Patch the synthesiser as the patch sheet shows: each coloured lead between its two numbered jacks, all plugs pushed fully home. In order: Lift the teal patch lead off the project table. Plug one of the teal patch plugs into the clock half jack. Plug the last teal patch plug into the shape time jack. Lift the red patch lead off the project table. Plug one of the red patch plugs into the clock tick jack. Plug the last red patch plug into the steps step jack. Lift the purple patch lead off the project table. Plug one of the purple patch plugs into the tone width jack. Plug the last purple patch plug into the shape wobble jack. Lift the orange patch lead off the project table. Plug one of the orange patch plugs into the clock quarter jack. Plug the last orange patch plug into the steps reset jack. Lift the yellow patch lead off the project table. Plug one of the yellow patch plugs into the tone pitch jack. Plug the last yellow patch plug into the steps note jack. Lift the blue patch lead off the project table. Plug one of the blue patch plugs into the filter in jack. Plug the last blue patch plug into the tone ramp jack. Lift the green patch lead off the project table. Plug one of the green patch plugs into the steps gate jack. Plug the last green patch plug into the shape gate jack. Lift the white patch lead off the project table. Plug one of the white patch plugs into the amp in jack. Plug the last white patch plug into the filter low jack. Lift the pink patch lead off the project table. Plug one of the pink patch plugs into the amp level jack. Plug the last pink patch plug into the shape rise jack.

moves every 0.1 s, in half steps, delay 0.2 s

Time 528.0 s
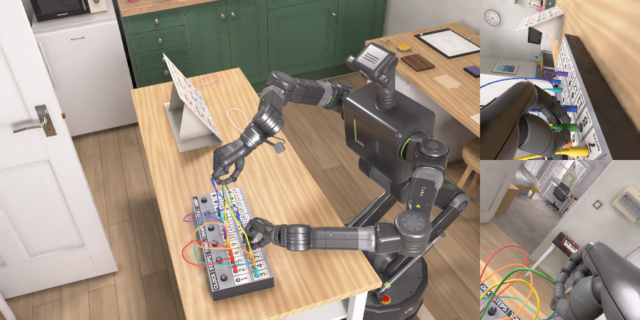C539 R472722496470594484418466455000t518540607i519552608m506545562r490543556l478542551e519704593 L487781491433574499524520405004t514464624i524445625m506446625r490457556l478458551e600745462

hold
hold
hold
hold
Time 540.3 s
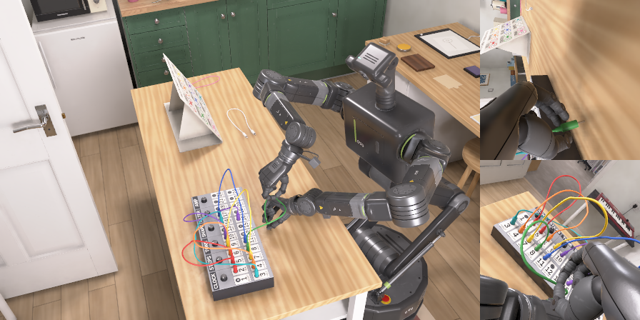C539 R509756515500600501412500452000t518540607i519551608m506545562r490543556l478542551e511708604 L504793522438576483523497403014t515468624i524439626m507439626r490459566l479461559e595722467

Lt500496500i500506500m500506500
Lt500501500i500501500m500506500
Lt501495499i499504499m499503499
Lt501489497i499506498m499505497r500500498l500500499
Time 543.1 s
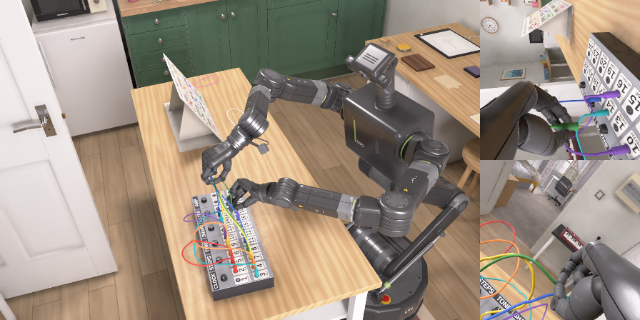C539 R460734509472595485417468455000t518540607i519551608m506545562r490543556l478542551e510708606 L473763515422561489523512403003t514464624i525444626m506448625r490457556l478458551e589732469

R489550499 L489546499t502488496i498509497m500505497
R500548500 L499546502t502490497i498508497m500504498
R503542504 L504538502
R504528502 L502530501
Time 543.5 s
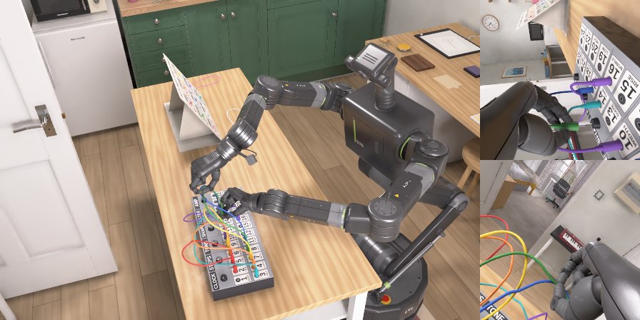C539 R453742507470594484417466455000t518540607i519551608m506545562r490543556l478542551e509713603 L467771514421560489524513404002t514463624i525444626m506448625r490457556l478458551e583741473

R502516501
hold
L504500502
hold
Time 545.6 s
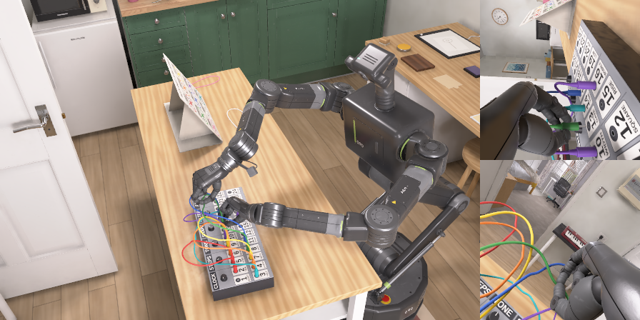C539 R453751507470594483417466455000t518540607i519552608m506545562r490543556l478542551e507717604 L467778513426567497525523406003t514464624i525444626m506448625r490457556l478458551e582749474

R504514502 L501512503
R502514501 L502512501
R502510501 L502512501t502488496
R501506503 L502512501t502487496i497509497m500505497
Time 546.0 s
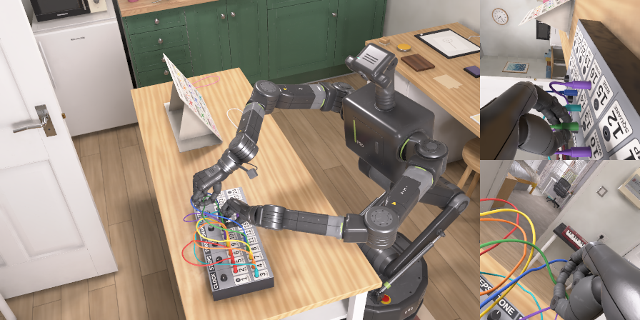C539 R453754507470594483417466455000t518540607i519551608m506545562r490543556l478542551e507718604 L467780513425566497525523406003t514464624i525444626m506448625r490457556l478458551e582750474

Lt503485496m500506497
hold
R502500501 Lt502485495
Li498511496m499507497
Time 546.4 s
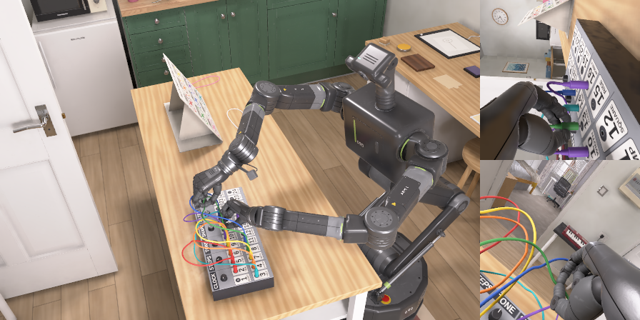C539 R453755507470594483417466455000t518540607i519551608m506545562r490543556l478542551e507719604 L467781513425566497525523406002t514463624i524443626m507448625r490457556l478458551e582751474

Lt502487495i498510496m499506497r499500501l500501501
L502502501t502494498i498504498m499500499r500501504l501502503
L502500501499500497500t501502500i499497499m500493500r500502508l501502506
L502498501496500495500t501505500i500495499m500491500r500501506l501502507
L502494505491502491500t501506500i499496499m501491500r500501504
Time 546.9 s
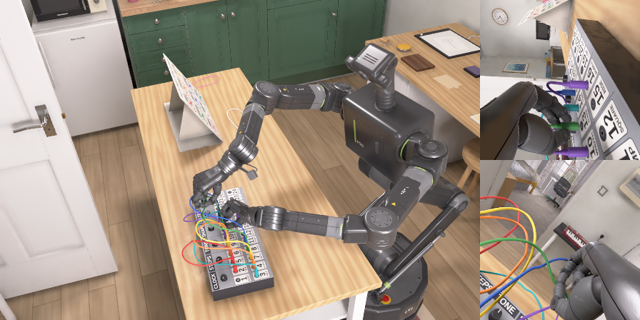C539 R453754507470594483417466455000t518540607i519551608m506545562r490543556l478542551e507719604 L467781513425567497525523406002t514463624i525443626m506448625r490458557l478459552e582751474

L499490506483504482500i499497499m500494500r500500503l500501503
L498488508478506474500t500502500i499499500l500500502e463438535
L498488508476506473500m500498501r500500502e459436542
L499488506480504478500r500501502
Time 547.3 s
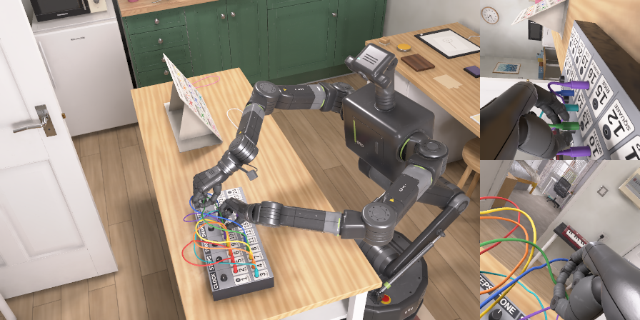C539 R453754506470594483417466455000t518540607i519552608m506545562r490543556l478542551e507719604 L467780513431572494525516404015t515468624i524438625m506439625r490459564l479461558e580746476

hold
Lt500499500
hold
hold
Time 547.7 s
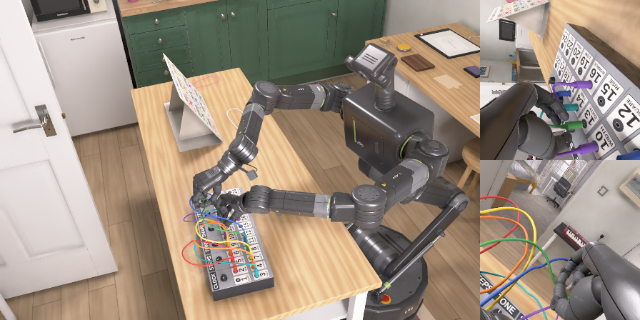C539 R453755507470594483417466455000t518540607i519551608m506545562r490543556l478542551e507719604 L467778513442580486523500403015t515469624i524438625m506438625r490460566l478461560e574736482

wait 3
Lm500499501
hold
hold
Lt500498500i500502500m500502500
L501500503t500496500i500504500m500505500
L500500504i500504500m500506500
Lt500496500i500505500m500505500
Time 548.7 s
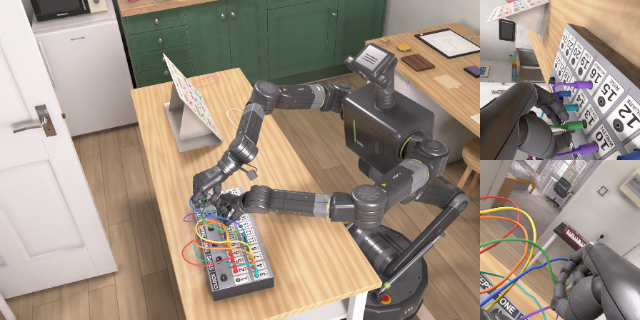C539 R453754507470594483417466455000t518540607i519551608m506545562r490543556l478542551e507719604 L467778513442580486523500403014t515467624i524438625m506439626r490460567l478461560e574736482

Lt500496500i500505500m500506500
Lt500496500i500505500m500505500
Lt500501500i500500499m500505500
Lt500499499i500501499
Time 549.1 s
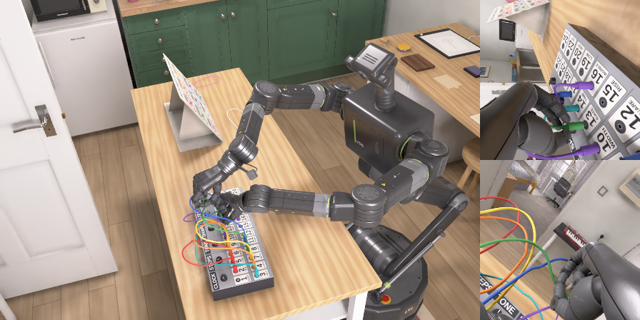C539 R453754507470594483417466455000t518540607i519552608m506545562r490543556l478542551e507719604 L467778514442580486523500403003t515463625i524443626m506447626r490460567l478461560e573736482

Lt501490497i499506498m500504498r500499499l500500499
Lt502482494i498511497m499506496r500500497l501500497
L504504502t503477491i497513495m499508494
L503506499i497513495r500500497
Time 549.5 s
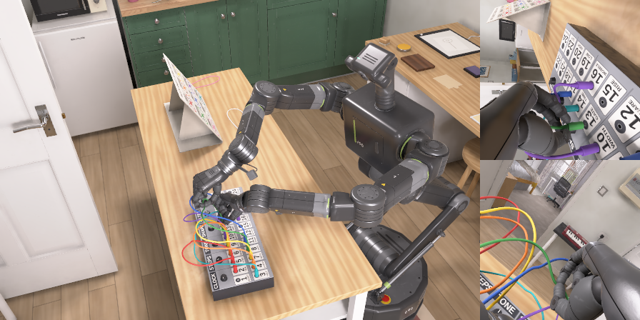C539 R453754507470594483417466455000t518540607i519552608m506545562r490543556l478542551e507719604 L466778514442580486523500403001t515463624i524444625m506451625r490460566l478461560e573736482

L504510497r500500497l501500497
L505512496r500500497
L503518495m499505497r500500497
L503524495r500500497l500500498
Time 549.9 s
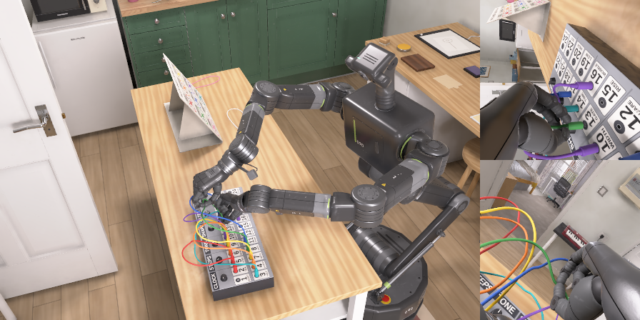C539 R453754507470594483417466455000t518540607i519552608m506545562r490543556l478542551e507719604 L467778514441580486523500403000t514460624i525444626m506454623r490460562l479461556e574737482

L503530495
L502532496t504480492r500499497l500500498
L502536496
L500540496
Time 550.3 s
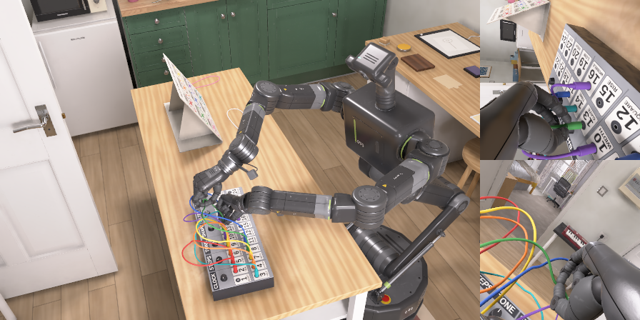C539 R453754507470594483417466455000t518540607i519552608m506545562r490543556l478542551e507719603 L467779514441579486523501403000t513460623i525444626m505454622r491460559l479461553e574738481

L500542496r499499499l500499499
hold
hold
L501516498r500499499
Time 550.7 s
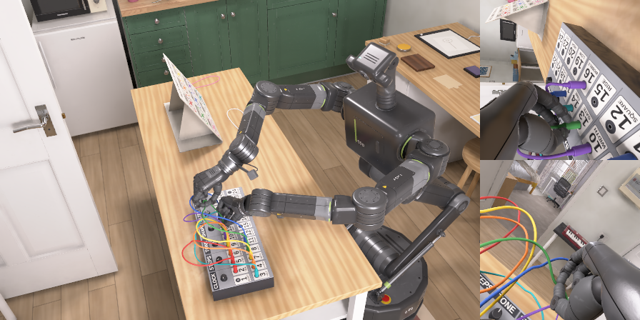C539 R453754507470594483417466455000t518540607i519552608m506545562r490543556l478542551e507719603 L467781513441579486523501403000t512460623i525444626m505453623r490459558l479460552e574739481

Rt502516489i503486489m500500502r500499501l500499501 L501504498t505485494i497509496m500503498r500499500
R500502500t500499499i500505499m500499505r500498503 L501504498t503498499i498501499m501493501r500501504l501501502
Rt498481503i497522502m500499507r500496507l501497506 L503502499t502510501i500493500m501485502r500501504l500501505
R505500503t497475503i496528502m500499509r500498506l501498505 L506496501t502513501i498491499m501481502r500501508
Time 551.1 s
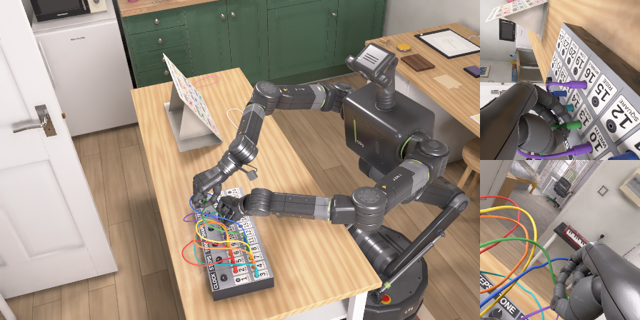C539 R453755507470594484417466455000t518539607i519552608m506545563r490543556l478541551e507719603 L467781513442580486523500403000t513460623i526443626m505453623r490458557l479460552e574739482

R504500505t497476503i496526502m500499508 L512488504t502514501i499491499m501483501
R504500505t499486501i498512500r500500502l500500502 L517480507t501507501i499495500m501487501l500500502
R504496505t499495499i499504500m500500502r500500502l500500502 L522478510t500502500m501490501r500500502
R506492506t500499499i500501500r500500502 L537476511l500500502e525468479
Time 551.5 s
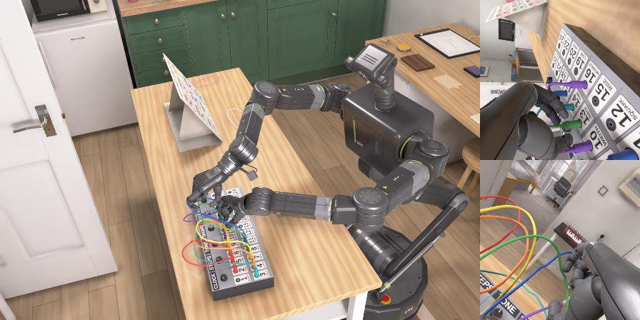C539 R453755507470594483417466455033t515514610i515581610m506543574r490540563l478539557e506719604 L469779513442580486523500403025t515473624i524433625m506434624r490460565l478461557e575737480

R507490504r500500502l501500502 L552472512i500501500m500498501e537462470
R507488504r500500502 L562468511m500504500l501500502
R507488504 L566470513m499506500
R507486504 L565470515
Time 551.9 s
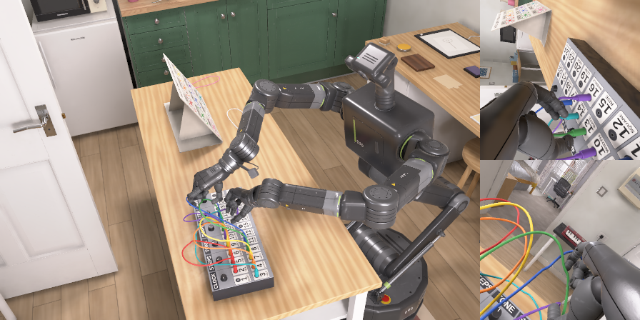C539 R454753507470594483418466455034t515513609i515581610m506544574r490540565l479539559e507718605 L476773515442580486523500403027t515473624i524433625m507428625r490460566l478461559e580731476

R510484503 L560472514
R521476502503500495500 L544480510500500500500m500501500e531472485
R533468502506500489500i499500500 L526490507e517480493
R544460499508500486500 L512496504e505494498
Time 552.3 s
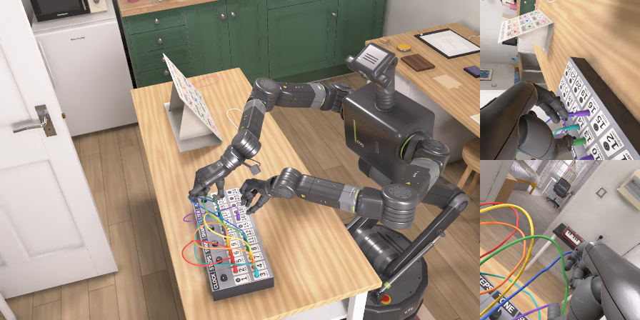C539 R456750508470594484417466455034t515513609i515581610m506544574r490540566l479539559e507716605 L489767518441580486523500403024t515473624i524434625m506433625r490460566l479461560e590725470

R549460497509500484500
R553462494509500484500
R555464495509500482500i500499500
R562464495510500481500
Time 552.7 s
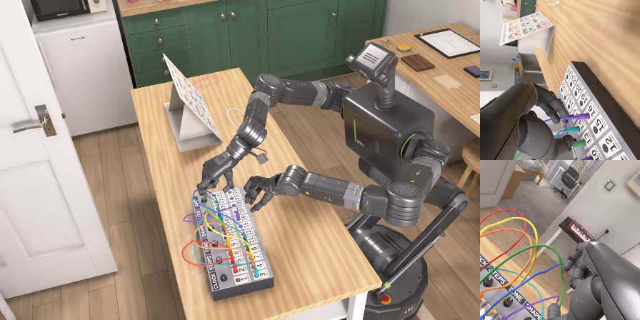C539 R465741507480597489414477453034t515513609i515581610m506544574r490540566l479539559e510711603 L491766518441580486524500403024t515473624i524434625m506434625r490460566l479461560e593723469

R566466495511500479500
R564462496510500481500
R557456499509500482500
R541444504e532470474
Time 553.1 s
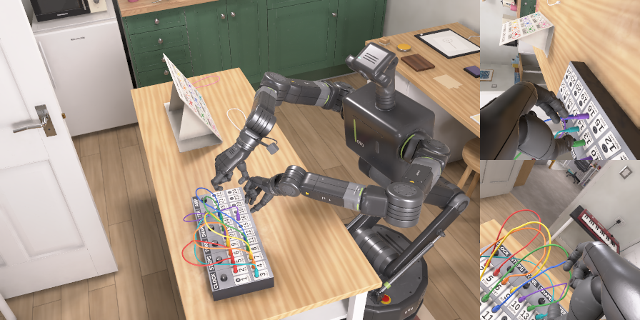C539 R478734506494600497412493452033t515513609i515580610m506544574r490540566l479539559e514707598 L491766518442580486523500403024t515473624i524434625m506434625r490460566l479461560e592723469

R526438507e531468480
R511458508e520478488
R504484505e511490492
R500502504501500498500
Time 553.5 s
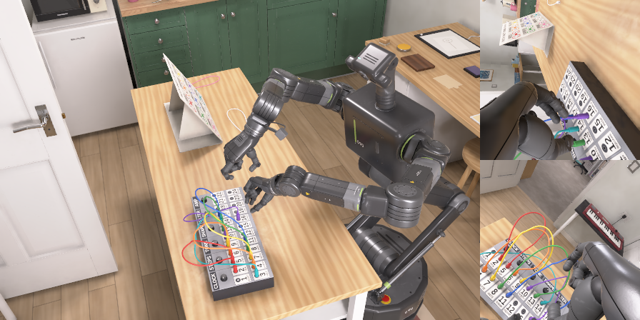C539 R486722507499600500412500452033t515513609i515580610m506544574r490540566l479539559e521701593 L491766518442580486523500403024t515473624i524434625m506434625r490460566l479461560e592723469

hold
hold
hold
hold
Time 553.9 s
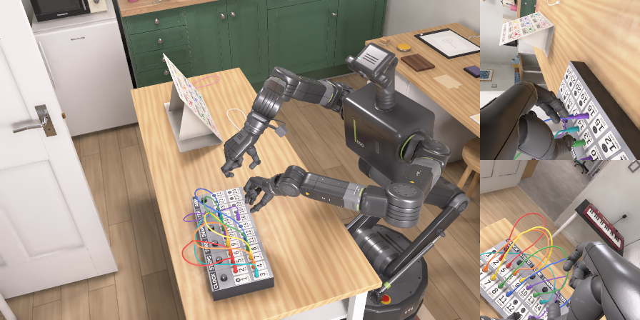C539 R486722507500600501412501452033t515513609i515580610m506544574r490540566l479539559e522700593 L491766518442580486523500403024t515473624i524434625m506434625r490460566l479461560e592723469

hold
R500500504
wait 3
R513510527496498503500t501506497i501495497 L513498500500502500500
R524520552495496504500t502512497i502489497 L527496496
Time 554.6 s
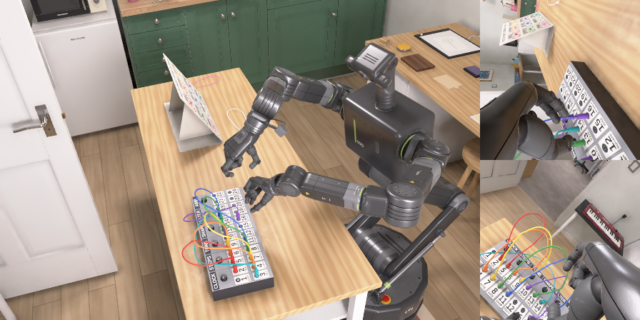C539 R486721507500600500412500452033t515513609i515580610m506544574r490540566l479539559e522700593 L491766518442580486523500403024t515473624i524434625m506434625r490460566l479461560e592723469

R536528576494494506500t502512498i502489498 L541490495499504502500
R546534588493492508500t501510499i501490500 L549488493499508502500
R546538595493490510500t501507500i501495500e466504618 L556488489501508503500
R541542597494490511500i500495500 L559490487502508501500
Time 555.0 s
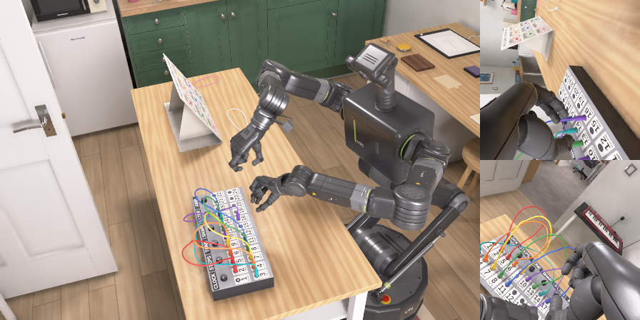C539 R492727520495600496414494449016t517526607i517568608m506544574r490540566l479539559e512700613 L499764517440579488520500402024t515473624i524434625m506434625r490460566l479461560e599723465

R536548597494490511500t500501500i500499499 L567488486499510502500e556502476
R531554594493488510500t499498499i501493498m500500499r500500499l500500499 L572486484499512502500e562500477
R522562594492486511500t500497500i500499500m499500500r500501500l500500501 L583482481499512502500
R510568592490484515500t500500499i500499500m499500500r500501500 L590480480499512502500
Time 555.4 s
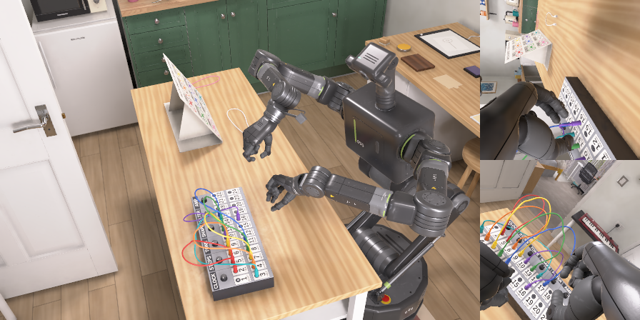C539 R498734537488599491418485444010t517530607i518565607m506544574r490540566l479539559e508701630 L510762515438578491514500401024t515473624i524434625m506434625r490460566l479461560e608724461

R494570579489484517500t501509497i501494497m500500498r500500498l500500499 L598478478499514502500
R480570562490484515500t500502500i500501500m501500500r500499500l501500500 L596478477499516502500
R475560541491486513500t500502500i500498500l500500499 L581484480500512500500
R478544524493490510500t500497502i499504502m500500502r500500501l500500501 L558490486500508500500
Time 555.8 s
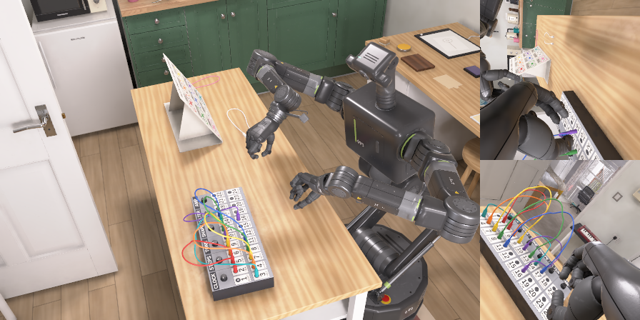C539 R498747554479596481427472437005t517532605i518560606m506543573r490541565l479539559e506712654 L529757511436577496505500400024t515473624i524434625m506434625r490460566l479461560e625726456

R487522511 L529496493
L510500499
L502502501
hold
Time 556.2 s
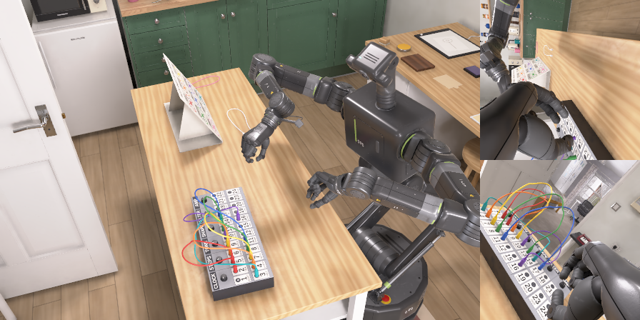C539 R494755558476594475433465435008t518531606i518563607m506543574r490540566l479539560e506722664 L539755509435576500500500400024t515473624i524434625m506434625r490460566l479461560e637730455

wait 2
R501502498
hold
R501502498
hold
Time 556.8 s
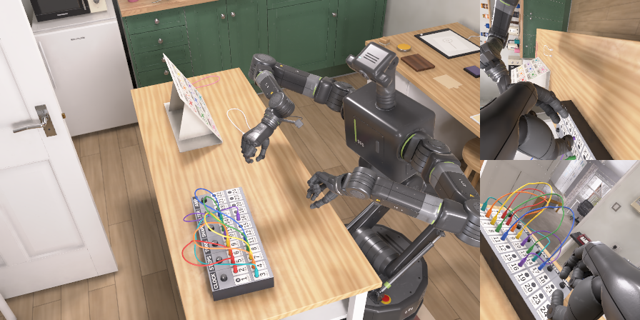C539 R494755558476594475433465435008t518530606i518563607m506543574r490540566l479539560e506722664 L539755509436577500500500400024t515473624i524434625m506434625r490460566l479461560e637729455

R502500501
hold
B498498496
B490494485
B480488468
B470483452
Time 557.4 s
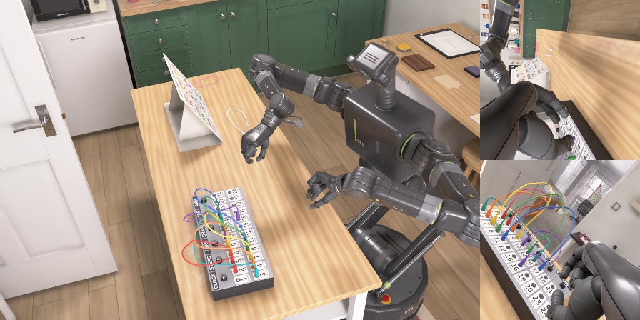C539 R494755558476594476432466435008t518530606i518563607m506543574r490540566l479539560e506722664 L539755509436577500500500400024t515473624i524434625m506434625r490460566l479461560e636729455

B462479440
L502500505500502500500 B455476432
B454475430
B455476431
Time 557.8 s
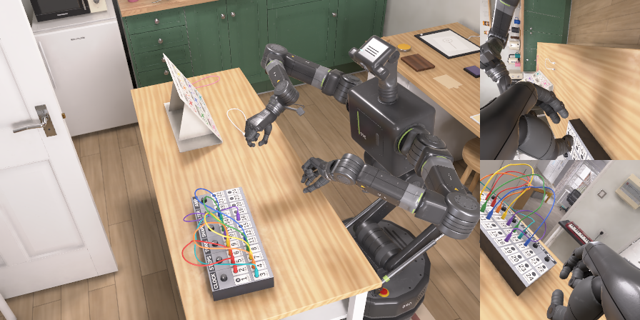C539 R498755592472594480423466446008t518530606i518563607m506543574r490540566l479539560e532722699 L536755536437577510484500401024t515473624i524434625m506434625r490460566l479461560e623729470

B460478437
B466481446
B475486460
B486492477
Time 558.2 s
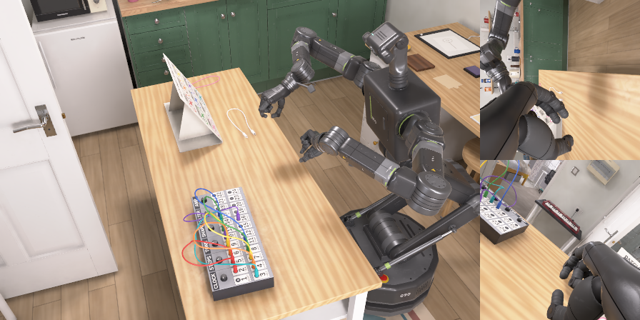C539 R512754630469594484415465460008t518530606i518563607m506543574r490540566l479539560e556722724 L539754569439577521467499406024t515473624i524434625m506434625r490460566l479461560e613730484

hold
hold
hold
hold
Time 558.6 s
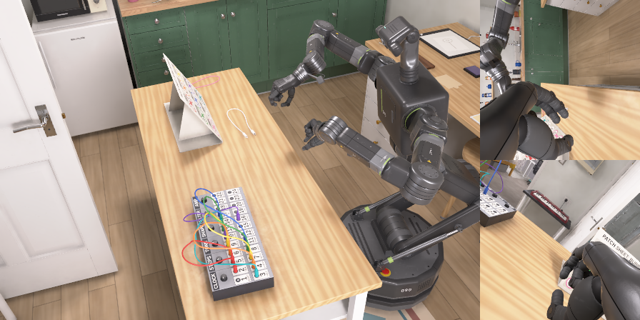C539 R519754643467594487413465466008t518530606i518563607m506543574r490540566l479539560e569722733 L542755580441576526460500408024t515473624i524434625m506434625r490460566l479461560e609730492

hold
hold
hold
hold
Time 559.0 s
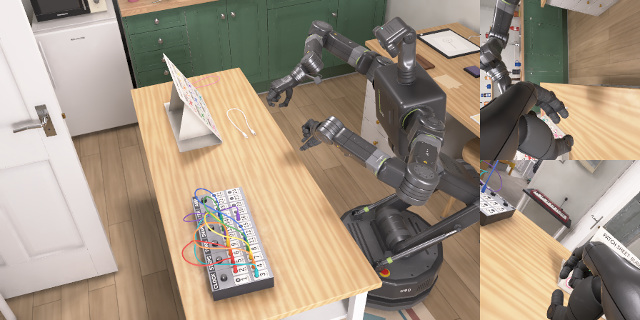C539 R518755643468594487412465467008t518530606i518563607m506543574r490540566l479539560e570722734 L540755580441577526460500408024t515473624i524434625m506434625r490460566l479461560e608730492

R486514519500498496500
R474524542503496494500
R462534567503494490500
R455538576503494488500
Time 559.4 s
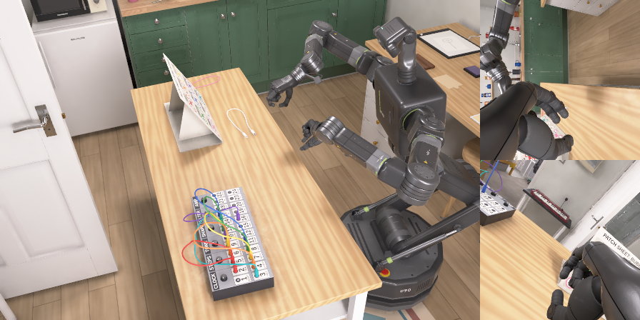C539 R517755644469594487412466466008t518530606i518563607m506543574r490540566l479539560e570723735 L540755580441577526460500408024t515473624i524434625m506434625r490460566l479461560e608730492

R451542580503494488500
R451542580503492488500e549518538
R451542582503492488500
R450542584503494490500
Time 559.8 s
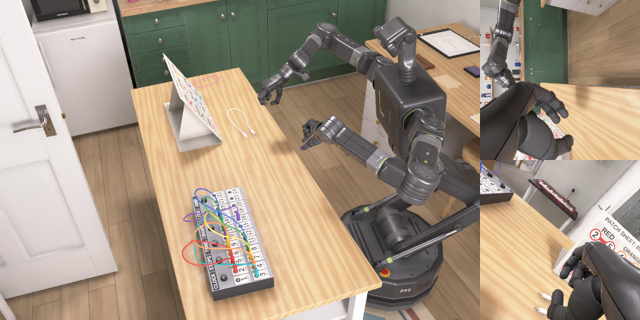C539 R509763660476596488412474462008t518530606i518563607m506543574r490540566l479539560e577729743 L540755580441577526460500408024t515473624i524434625m506434625r490460566l479461560e608730492

R450546586503494488500
R450544584503492488500
R450542584505492488500
R450542584505492488500
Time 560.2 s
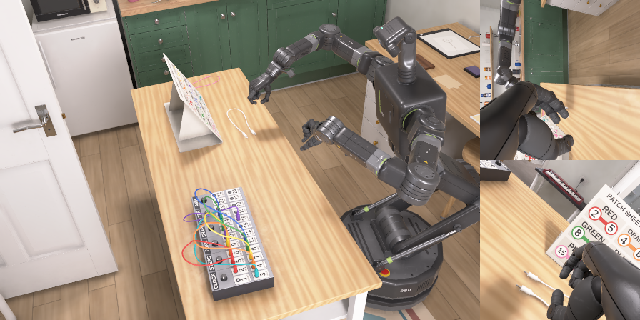C539 R499771677485598489412482457008t518530606i518563607m506543574r490540566l479539560e581732746 L540755580441577526460500408024t515473624i524434625m506434625r490460566l479461560e608730492

R451542582505494488500e500506500
R450544584505494488500
R450544584505492488500
R453542580503492490500
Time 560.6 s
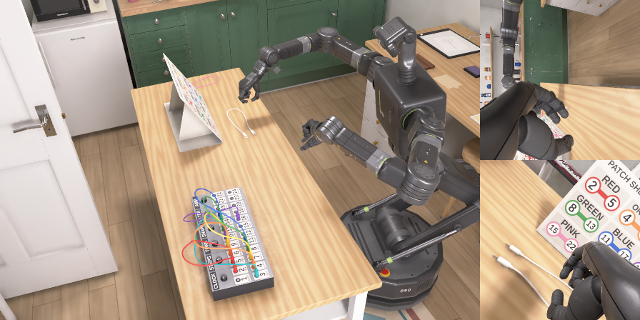C539 R488781697496600492413492451008t518530606i518563607m506543574r490540566l479539560e578735744 L540755580441577526460500408024t515473624i524434625m506434625r490460566l479461560e608730492

R460534565503494492500
R472524544503496494500
R484512523
hold
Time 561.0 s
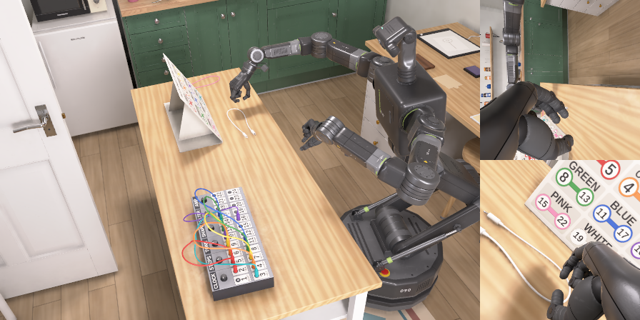C539 R480788711503600493415498447008t518530606i518563607m506543574r490540566l479539560e572738739 L540755580441577526460500408024t515473624i524434625m506434625r490460566l479461560e608730492

hold
hold
hold
hold
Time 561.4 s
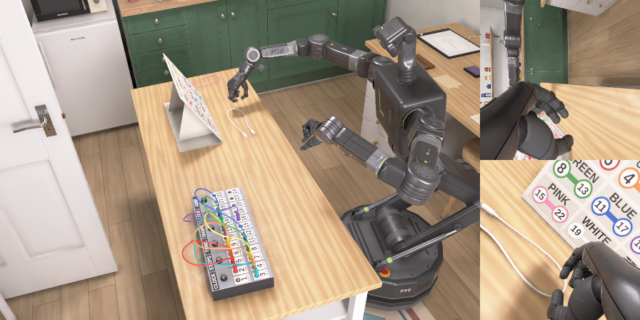C539 R479789714504600494416500446008t518530606i518563607m506543574r490540566l479539560e570739738 L540755580441577526460500408024t515473624i524434625m506434625r490460566l479461560e608730492

R492504499
R490506499
hold
hold
hold
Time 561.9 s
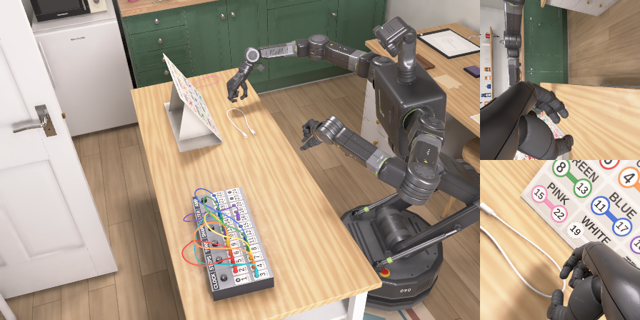C539 R478789714504600494416500446008t518530606i518563607m506543574r490540566l479539560e569739737 L540755580441577526460500408024t515473624i524434625m506434625r490460566l479461560e608730492

R500520496
R505542492502500500500
R505556492
R505558492e517510516
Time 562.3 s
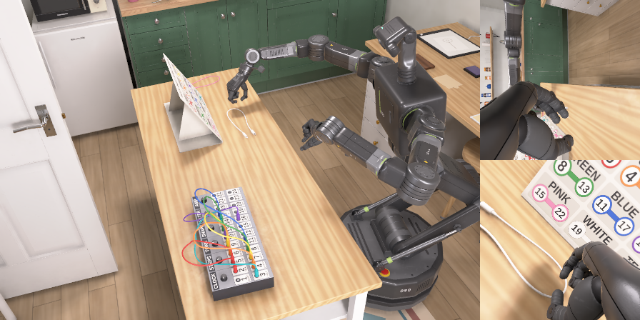C539 R478792714504600494416500446008t518530606i518563607m506543574r490540566l479539560e569740737 L540755580441577526460500408024t515473624i524434625m506434625r490460566l479461560e608730492

R502548496
R498534498
R496522500
R496516500
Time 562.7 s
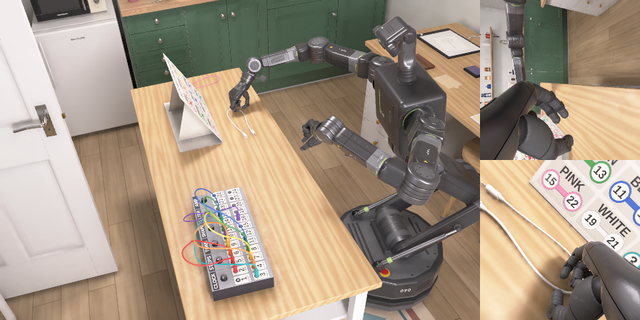C539 R480802713504600495416500446008t518530606i518563607m506543574r490540566l479539560e570744738 L540755580441577526460500408024t515473624i524434625m506434625r490460566l479461560e608730492

hold
R498504498
hold
hold
hold
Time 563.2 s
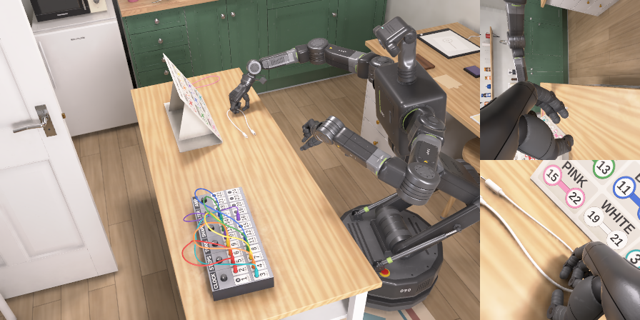C539 R480804713503600495416500446008t517530606i518563607m506543574r490540566l479539560e570744738 L540755580441577526460500408024t515473624i524434625m506434625r490460566l479461560e608730492

R496506500
hold
Ri500500501
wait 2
Rt500505500i501495500
hold
R498508500
Ri500495500
hold
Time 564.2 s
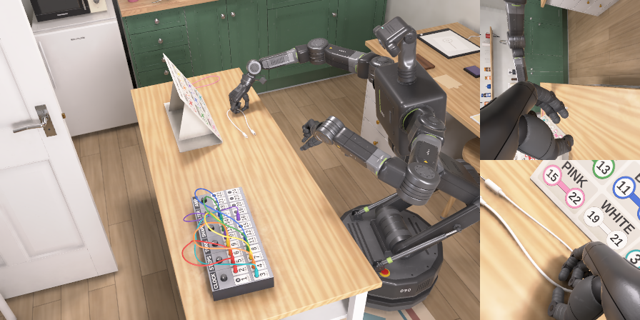C539 R479804713503600494416500446002t518535606i519559607m506543574r490540566l479539560e570745737 L540755580441577526460500408024t515473624i524434625m506434625r490460566l479461560e608730492

R498508498t500502500i500496500
Rt500502500i501496500
Rt500502500i501496500
R498508500t500503500i500496500
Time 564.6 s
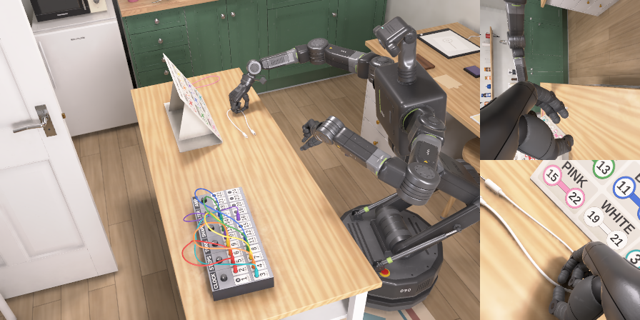C539 R479804713503600494416500446000t518537606i519554607m506543574r490540566l479539560e570745737 L540755580441577526460500408024t515473624i524434625m506434625r490460566l479461560e608730492

Ri500496500
Rt500504501
Rt501500500i500500501
Rt501508495i502493495m500500498r500500499l500500499
